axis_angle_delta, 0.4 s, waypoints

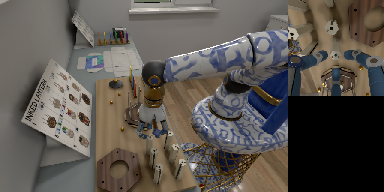R 473 129 157, 0 0 -100, 81 -59 0, 36, tips 0 -26 146, 23 13 147, -22 13 146. Base. Camera 584 487 639, -17 -75 -64, -98 19 3

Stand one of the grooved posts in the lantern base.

position: -0.2 -0.1 -2.7; rotation: 0.16 -0.07 -0.98 2.2; gripper: 3.0; thumb: 0.0 0.4 0.1; index: -0.5 -0.3 0.0; middle: 0.3 -0.3 0.1
base: 0.0 0.0 0.0
